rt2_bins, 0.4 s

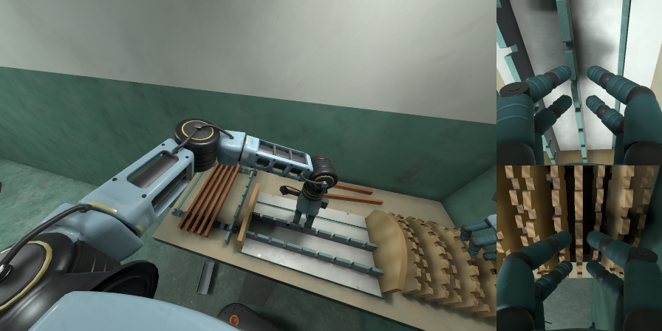R 523 -453 160, 0 0 -100, 13 -99 0, 15, tips 19 -15 131, 19 16 131, -19 16 131, -19 -16 131. L 456 -22 93, -3 -2 -100, 100 2 -3, 15, tips 19 16 131, 19 -16 131, -19 -16 131, -19 16 131. Base. Camera 129 31 618, 65 29 -70, 41 -91 0

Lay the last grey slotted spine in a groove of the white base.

0 128 128 128 128 128 128 222 128 128 128 128 128 128 128 128 128 128 128 128 145 166 135 128 127 72 218 128 129 128 128 128 128 128 128 128 128 128 128 128 128 128
